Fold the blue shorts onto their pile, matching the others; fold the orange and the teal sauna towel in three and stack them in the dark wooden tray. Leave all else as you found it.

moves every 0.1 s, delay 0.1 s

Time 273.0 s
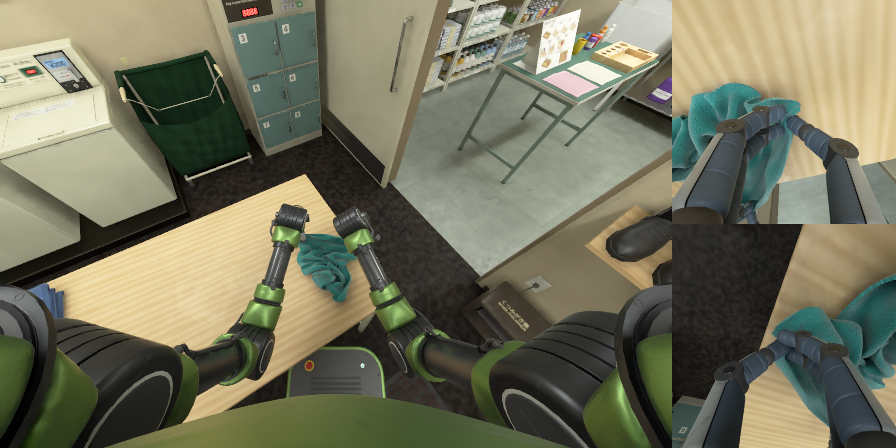C558 R523699357498600500446499416000t500496644i512501645m488509646e551655262 L473699364501600499491501600000t500511646i512494647m488494646e454656262 E500557

R500465500504496499500 L499465498504500501500
R500465501504495499500 L499464498504500501500
R499466502504494499500 L498464499504499500500
R498466504504493499500 L497465500504499500500
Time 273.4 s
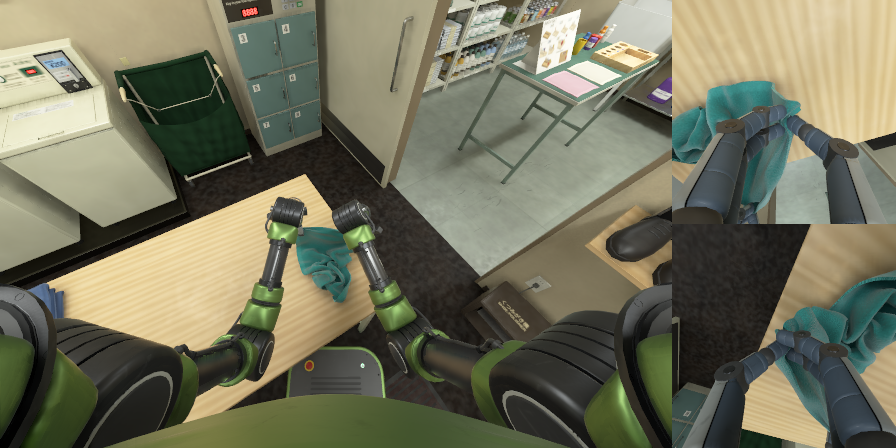C558 R523686357500600505450504413000t500496644i512501645m488509646e551655262 L472686364500600504491496600000t500511646i512494647m488494646e454656262 E500557

R497466506504492499500 L496466502504499500500
R497466508503492499500 L496466504504499500500
R497469508503493500500 L496469505
R498473508503494500500 L496472505503500500500
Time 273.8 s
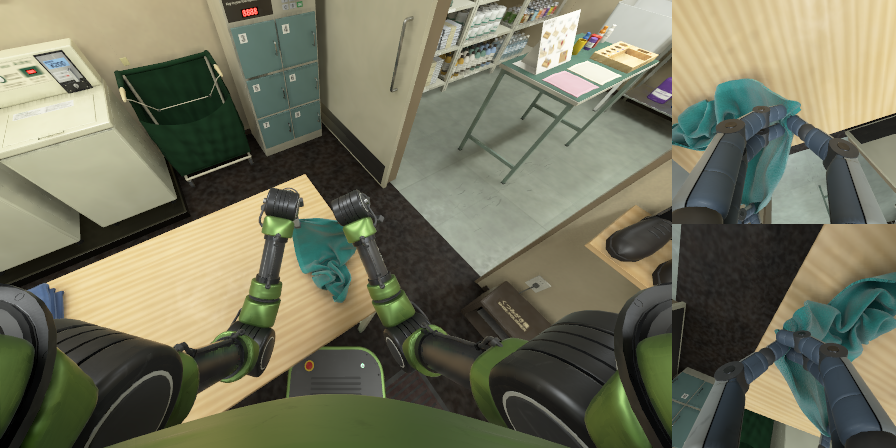C558 R521674360501600509459508409000t500496644i512501645m488509646e550655265 L470674365501600509490491599000t500511646i512494647m488495646e455656264 E500557

R499479506503495500500 L497479503
R499484504 L498484502502500501500
R500491502501498500500 L500491500
R501496500
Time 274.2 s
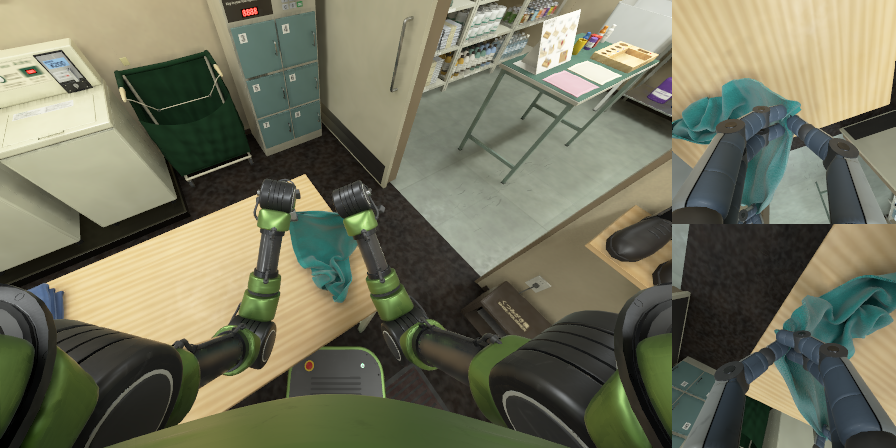C558 R520666363500599512464511408000t500496644i512501645m488509646e548654268 L469666367500599512490488599000t500511646i512494647m488494646e455655267 E500557

hold
L501500499
hold
hold
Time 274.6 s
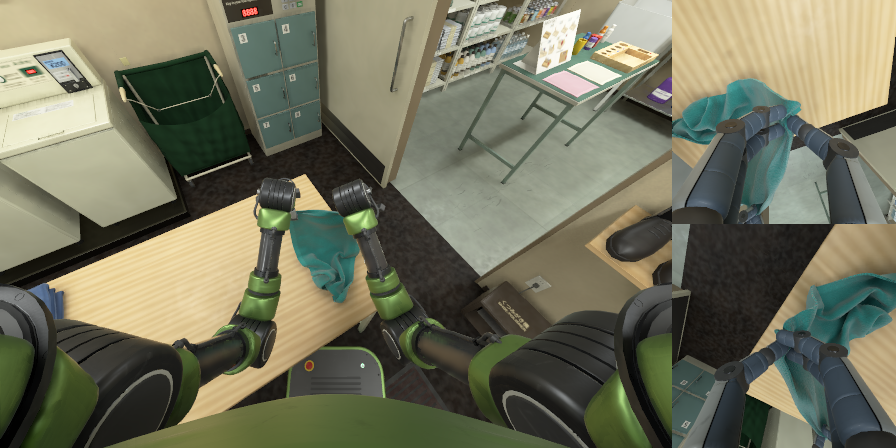C558 R520666363500599512464511407000t500496644i512501645m488509646e548653269 L469666367500599512490488599000t500511646i512494647m488495646e455655268 E500557

hold
hold
R502501498
hold
hold
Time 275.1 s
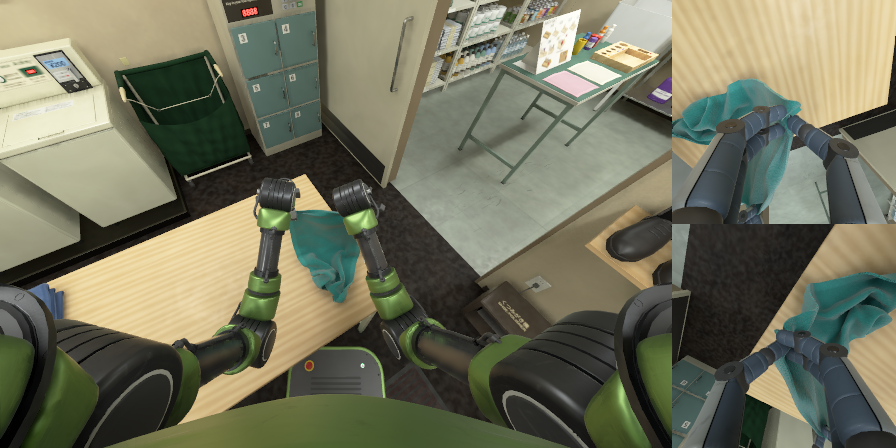C558 R520666363500599512464511407000t500496644i512501645m488509646e548653269 L469666367500599512490488599000t500511646i512494647m488494646e455655268 E500557

R502500499
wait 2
R501495501501499500500 L500495500501500500500
R500489502502499500500 L499489502502500500500
R498481505503498499500 L498480504503500500500
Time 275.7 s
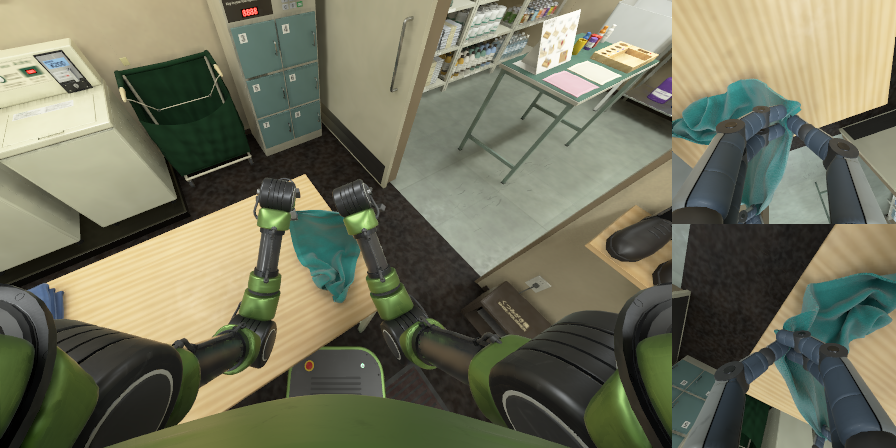C558 R521666363500599512465511407000t500496644i512501645m488509646e548653269 L469666367500599512490488599000t500511646i512494647m488494646e455655268 E500557

R496475507504497499500 L497474506504499500500
R495468511505496499500 L495467508505499500500
R495463513506495499500 L494462510506500500500
R494460514506495499500 L493459511506500500500
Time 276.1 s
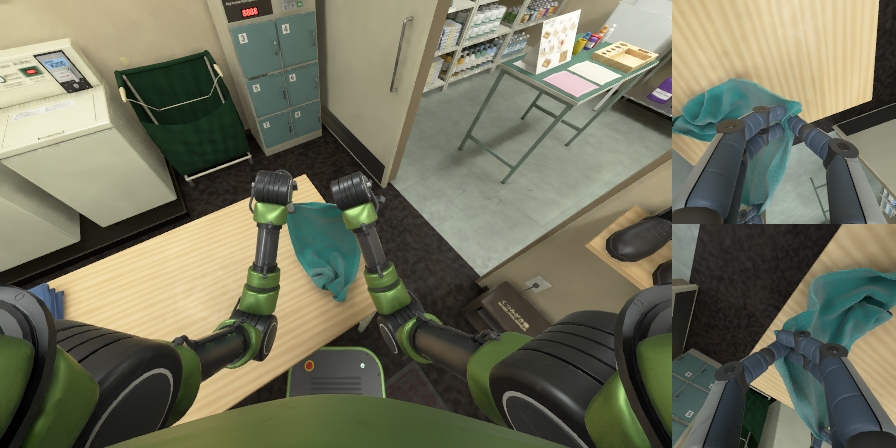C558 R519657366501599517468516407000t500496644i512501645m488509646e546652273 L467657369501599516489484598000t500511646i512494646m488495646e456654272 E500557

R494459514506495499500 L493458512506500500500
R494459515506495499500 L493459512507500501500
R495459515506495499500 L494459512507500501500
R495459516507496499500 L494460513507500500500
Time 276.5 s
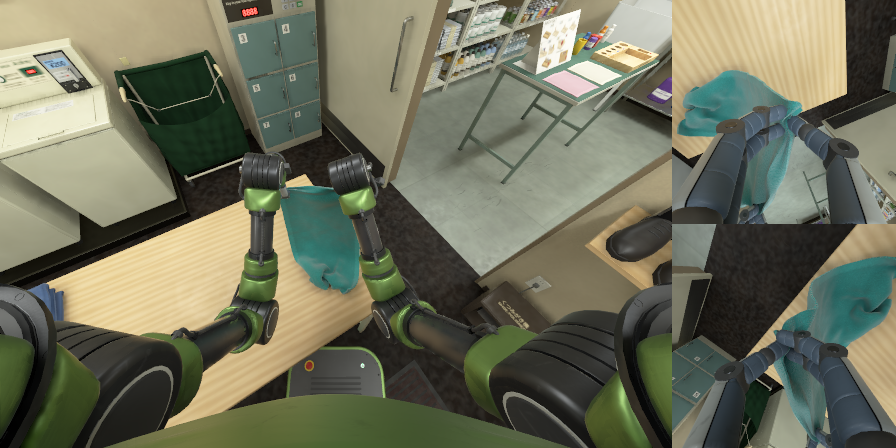C558 R517643372501597524474523406000t500496644i512501645m488509646e542648280 L465643374501597524489477597000t500511646i512495646m488495646e457651280 E500557

R496460517507496499500 L494460514506499500500
R496460518507497499500 L495460515506499500500
R497461518506497499500 L496460516507499500500
R497461519506497499500 L497460517507499500500
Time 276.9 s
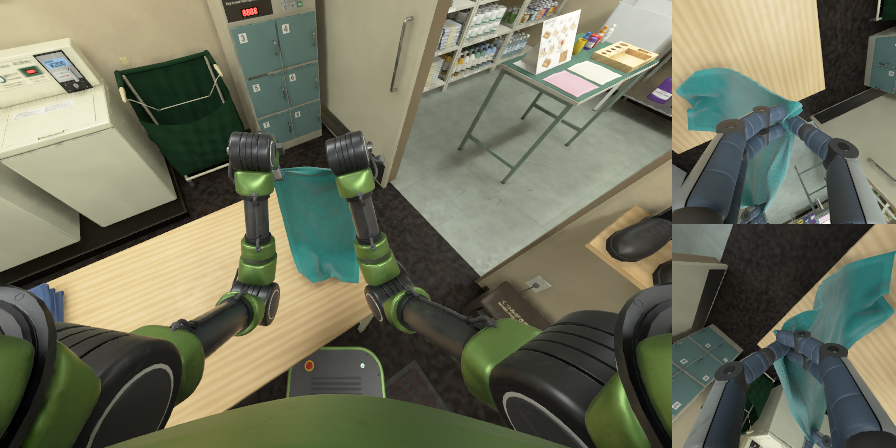C558 R515629378501595531479531407000t500496644i512501645m488509646e538643288 L462628380501595531489469594000t500511646i512495646m488495646e457646289 E500557

R498461519507497499500 L497461517507499500500
R498464518507497499500 L498465516506500500500
R499469516506498500500 L499469514505500500500
R500476512504498500500 L499476511504500500500
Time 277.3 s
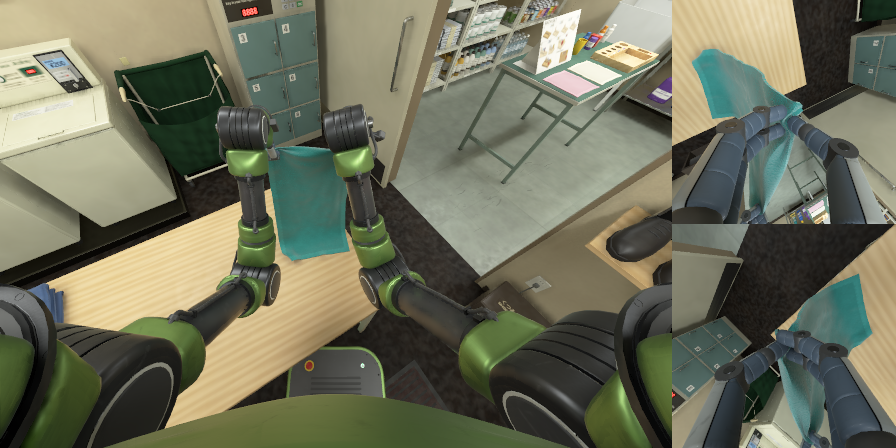C558 R513615385501592538483538409000t500496644i512501645m488509646e535637296 L461615386501592538488462592000t500511646i512495646m488495646e458640298 E500557

R501482508503499500500 L500482508503499500500
R501490504 L501490504
L502495501502500500500
hold
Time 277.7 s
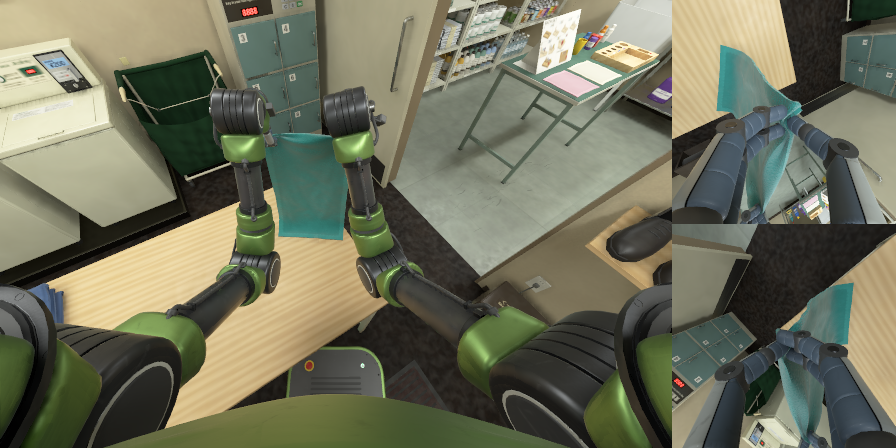C558 R513608389501591542484541410000t500496644i512501645m488509646e533633300 L460608390501591542487459590000t500511646i512495646m488495646e458637303 E500557

hold
hold
hold
hold
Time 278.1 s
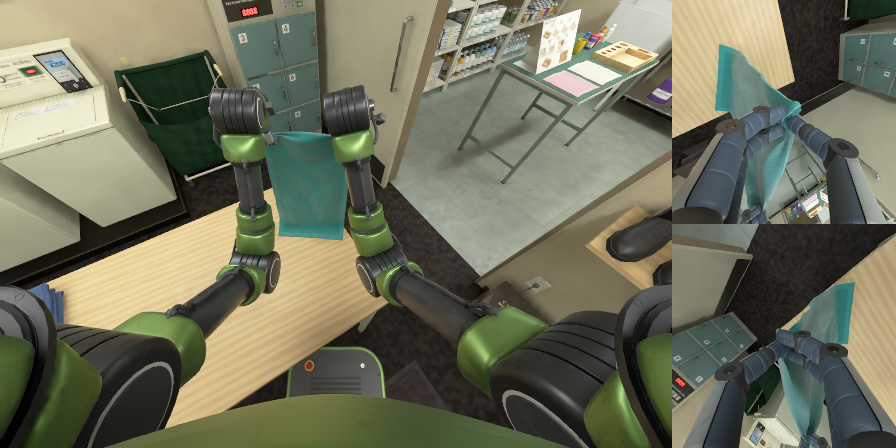C558 R513608390501591542484542410000t500496644i512501645m488509646e533633300 L460607390501590543488458590000t500511646i512495646m488495646e458637303 E500557

hold
hold
hold
hold
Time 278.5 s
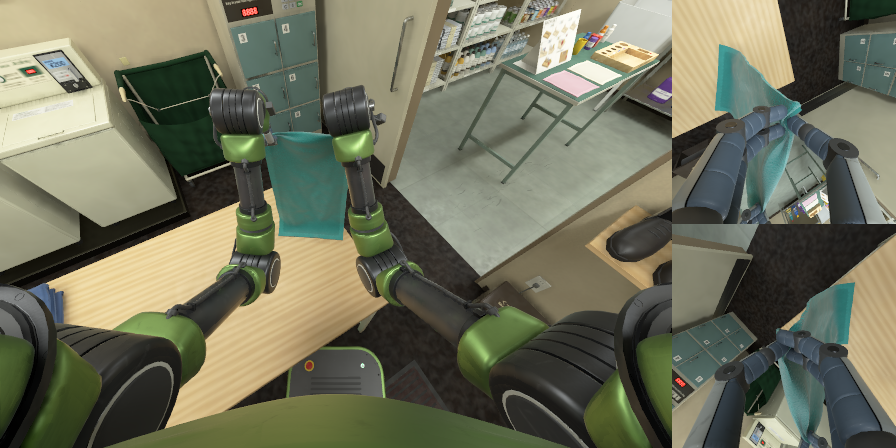C558 R513608390501591542484542410000t500496644i512501645m488509646e533633300 L461607390501590543488458590000t500511646i512495646m488495646e458637303 E500557

hold
hold
hold
hold
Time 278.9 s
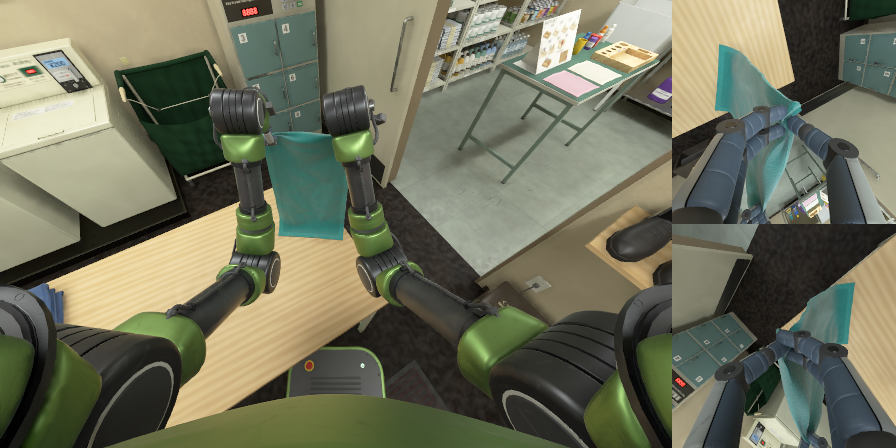C558 R513608390501591542484542410000t500496644i512501645m488509646e533633300 L461607390501590543488458590000t500511646i512495646m488495646e458637303 E500557

hold
hold
hold
hold
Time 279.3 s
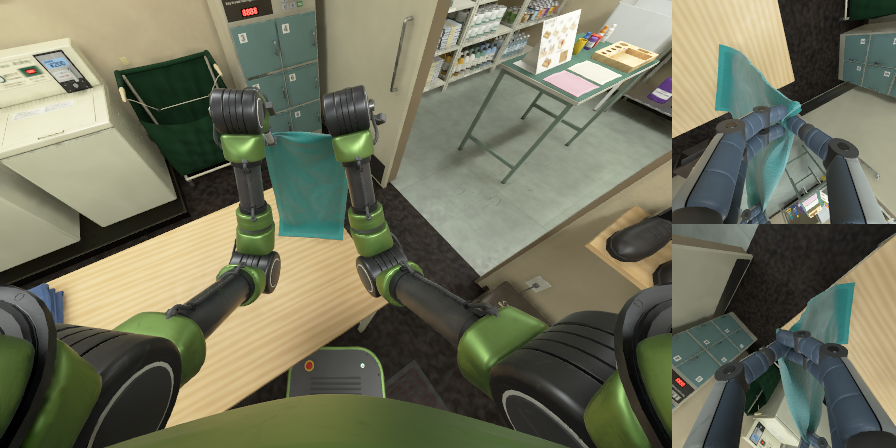C558 R513608390501591542484542410000t500496644i512501645m488509646e533633300 L461607390501590543488458590000t500511646i512495646m488495646e458637303 E500557

hold
R502499499 L502499498
R502496499e498493503 L502496498e496495503
R502490499e498487503 L502490499e496489503
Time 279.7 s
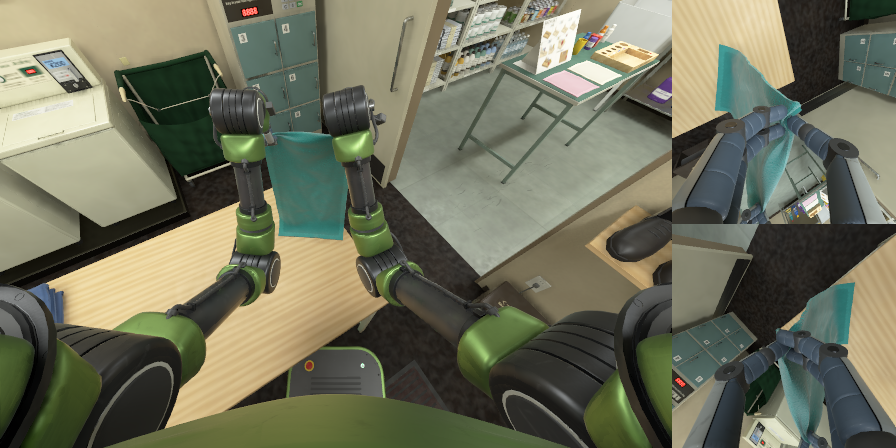C558 R513608390501591542484542410000t500496644i512501645m488509646e533633300 L461607390501590543488458590000t500511646i512495646m488495646e458637303 E500557

R501482498e497479503 L502482499e496481503
R501475498e497473504 L502475498e496474504
R501470498e496469505 L502470498e496471506
R502471498e497469505 L501471498e496471505
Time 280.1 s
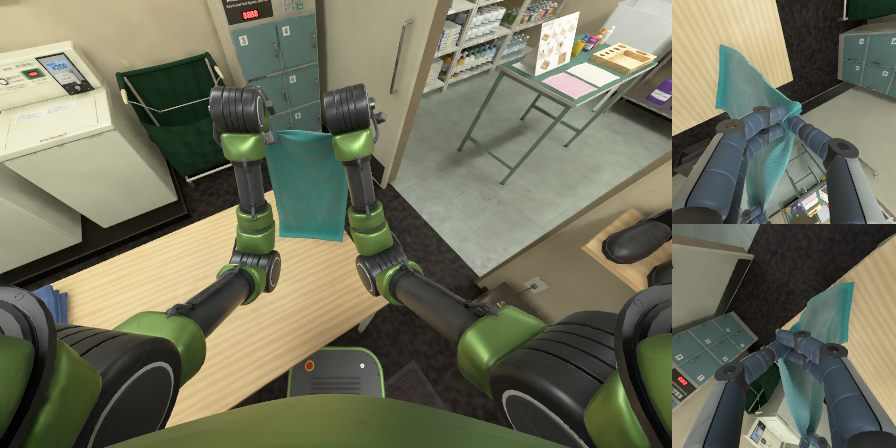C558 R513607390501591542484542411000t500496644i512501645m488509646e533632301 L461607390501590543488458590000t500511646i512495646m488495646e458636303 E500557

R502474498e497471504 L501473498e495473503
R502476499e498472503 L501476499e495474502
R502476499e498472503 L502476499e495474502
R502476498e498472502 L502476498e495474502
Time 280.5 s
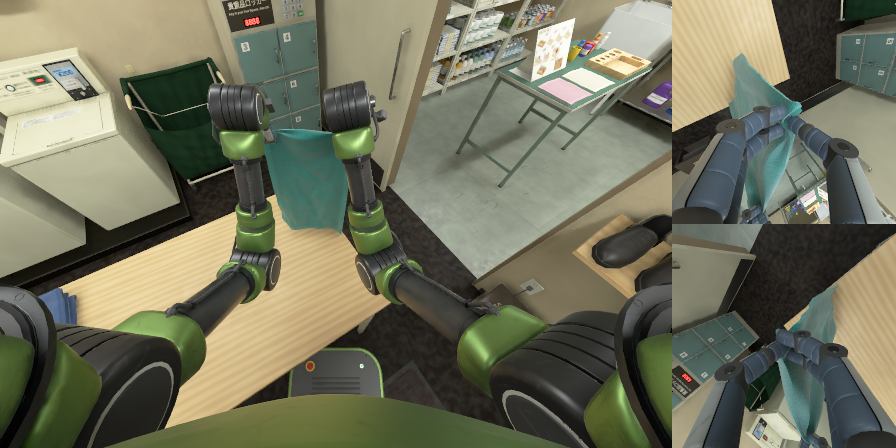C558 R513606390501591542484542411000t500496644i512501645m488509646e533632301 L461605390501590543488458590000t500511646i512495646m488495646e459636304 E500557

R501475498e497472503 L502475498e495474502
R501476498e497472503 L502475498e495474502
R501476498e497472503 L501476498e495474502
R502477498e498472502 L501477498e495474502
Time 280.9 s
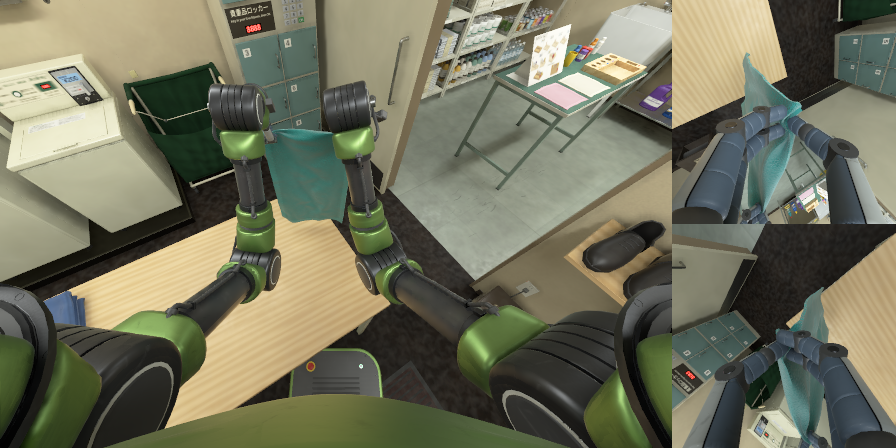C558 R513606390501591542484542411000t500496644i512501645m488509646e533632301 L461605390501590543488458590000t500511646i512495646m488495646e459636304 E500557

R502480498e499474500 L501480498e494476499
R502487498e499480500 L502486499e495482498
hold
hold
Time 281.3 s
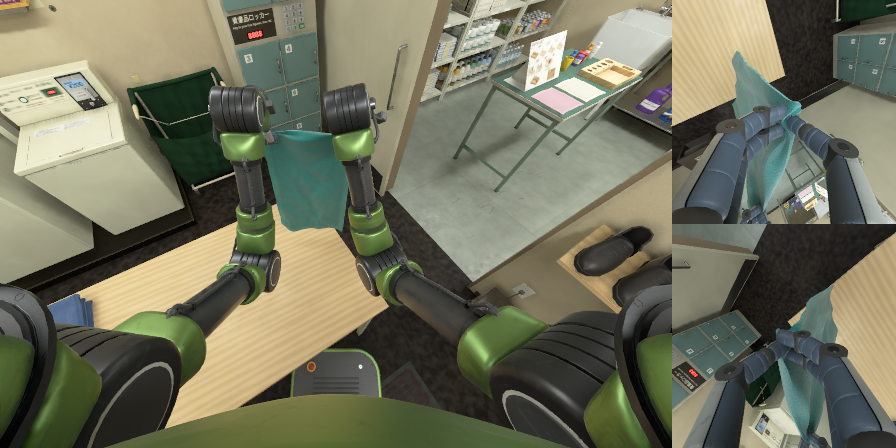C558 R513607389501591542484542410000t500496644i512501645m488509646e534632300 L461607390501590543488458590000t500511646i512495646m488495646e459636303 E500557

hold
hold
hold
B499503504
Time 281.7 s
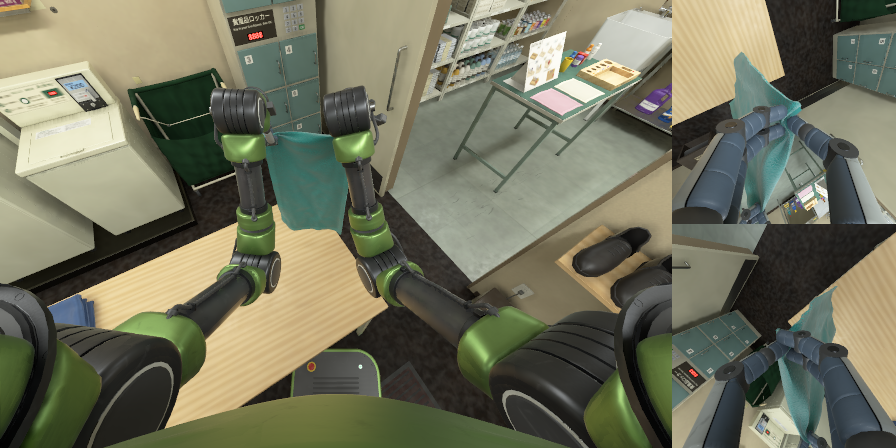C558 R513608389501591542484542410000t500496644i512501645m488509646e534633300 L461607390501590543488458590000t500511646i512495646m488495646e459637303 E500557

B496510515
B492519529
L495500496500500500500 B488528543
B484536554
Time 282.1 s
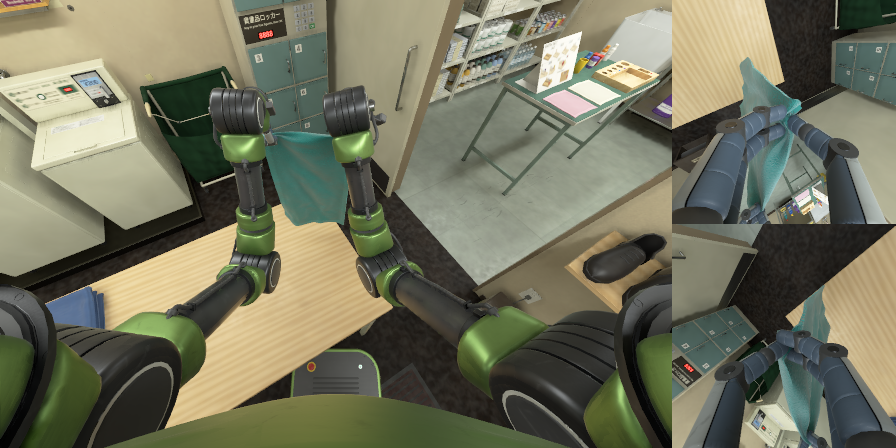C558 R512608389500591542484541410000t500496644i512501645m488509646e530633299 L460607389501591542488458590000t500511646i512495646m488495646e455637301 E500557

R495498496 B481542563
B479545569
B478546572
B478545572
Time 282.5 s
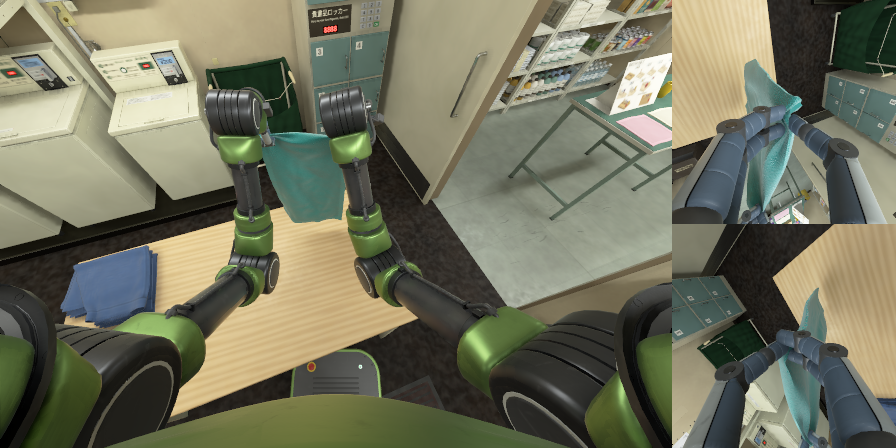C558 R511608388501591542484541410000t500496644i512501645m488509646e530633297 L459608388501591542488458590000t500511646i512495646m488495646e455637300 E500557

B479543568
B482539561
B485534552
B489526540
